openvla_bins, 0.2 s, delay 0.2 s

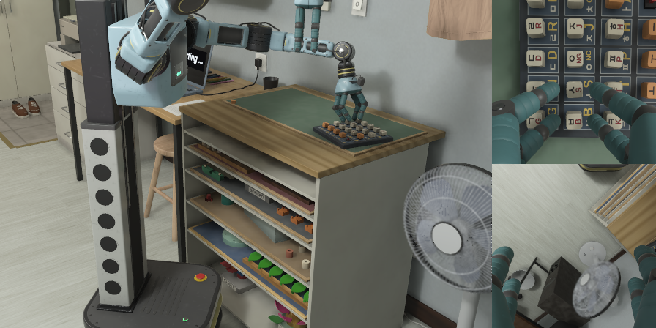R 145 -292 1315, -1 92 39, 13 -38 91, 112, tips 19 -66 131, 19 66 131, -19 66 131, -19 -66 131. L 359 -160 1884, 13 99 8, -92 15 -37, 27, tips 19 22 131, 19 -21 131, -19 -22 131, -19 22 131. Base. Camera 636, 1 -92 -39

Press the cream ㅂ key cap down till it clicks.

128 128 128 128 128 128 255 128 128 128 128 128 128 128 128 128 128 128 128 120 132 126 126 126 132 64 128 128 128 128 128 128 128 128 128 128 128 128 128 128 128
